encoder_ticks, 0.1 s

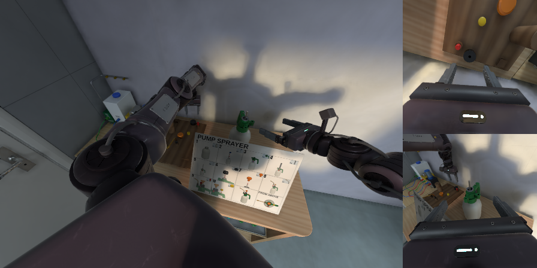R joints 102 27 -114 97 -1 8 -84, 554 145 321, 25 89 -38, 96 -27 0, 110. L joints 84 42 -129 14 -69 39 120, 530 625 110, 2 2 -100, -74 68 0, 64. Torso joints 812. Base. Head 48 48. Camera 110 62 681, 44 50 -75, 75 -67 0
3208,2356,749,3152,2032,2139,1089,110,3004,2522,577,2208,1262,2494,3410,64,812,0,0,2048,2597,2595

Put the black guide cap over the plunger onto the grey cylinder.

3239,2363,767,3160,2007,2150,1115,110,3015,2525,596,2207,1239,2474,3390,64,786,0,0,2048,2596,2595
